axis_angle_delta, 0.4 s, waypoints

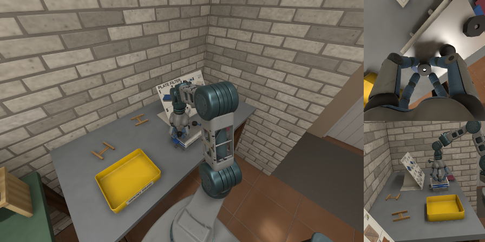R 430 -280 102, 0 0 -100, -100 -2 0, 40, tips 0 -30 156, 30 0 157, 0 29 156, -30 0 156. Base. Camera 1 105 705, 55 -51 -66, -69 -73 0

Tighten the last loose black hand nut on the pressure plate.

position: 0.0 -0.1 0.0; gripper: 4.8; thumb: 0.0 -0.3 0.1; index: 0.5 0.0 0.0; middle: 0.0 0.3 0.1; ring: -0.4 0.0 0.1
base: 0.0 0.0 0.0
